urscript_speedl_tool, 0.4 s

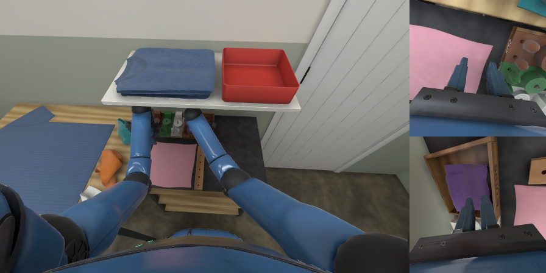R -44 700 563, 2 90 44, -5 44 -90, 15. L -267 722 500, 0 100 0, 5 0 100, 38. Head 3 54. Camera 794, 0 81 58, 100 0 0

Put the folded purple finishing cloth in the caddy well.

speedl(in_tool([0.009, 0.006, -0.005, -0.02, 0.00, 0.00]), a=5) # right
rq_move(213) # right
speedl(in_tool([-0.010, 0.000, -0.009, -0.06, 0.00, 0.00]), a=5) # left
rq_move(151) # left
set_head([0.00, 0.00])
